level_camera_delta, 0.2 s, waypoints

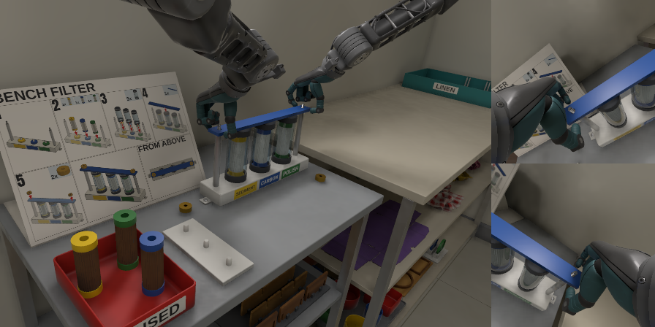R 191 317 1017, 0 100 1, -71 0 71, 30, tips 16 16 107, 16 77 107, 6 44 67, -10 42 59. L -38 317 788, 0 100 0, 71 0 -71, 29, tips 16 -16 107, 16 -77 108, 6 -44 67, -10 -41 60. Base. Camera 487, 4 44 90, 100 -9 0

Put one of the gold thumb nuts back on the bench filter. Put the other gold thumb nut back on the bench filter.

R500496500500500500499t500500500i500500501m500499505r500499505 L500496500500500500499t500500500i500499500m500500506r500501505 B500500500
